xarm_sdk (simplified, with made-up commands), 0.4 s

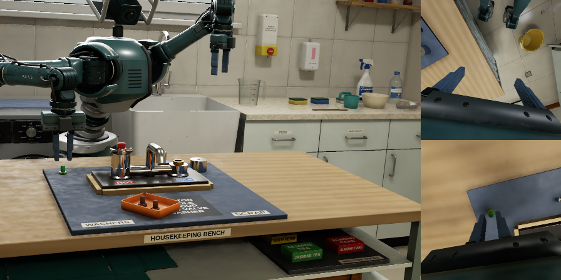R 163 -574 62, 0 1 -100, 77 64 1, 23. L 417 -9 277, 0 0 -100, 0 100 0, 110. Base. Camera 1015 -1974 458, -29 93 -20, 95 31 6
right.set_servo_cartesian([162.8, -573.7, 61.5, 179.6, -0.6, 129.8])
right.set_gripper_position(174)
left.set_servo_cartesian([416.9, -8.8, 276.9, -180.0, 0.0, -179.9])
left.set_gripper_position(850)
base.move(0.0, 0.0, 0.0)

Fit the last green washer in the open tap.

right.set_servo_cartesian([163.0, -573.7, 54.0, 179.6, -0.6, 129.3])
left.set_servo_cartesian([416.8, -8.6, 277.1, -180.0, 0.0, -179.9])
base.move(0.1, 0.1, 0.0)
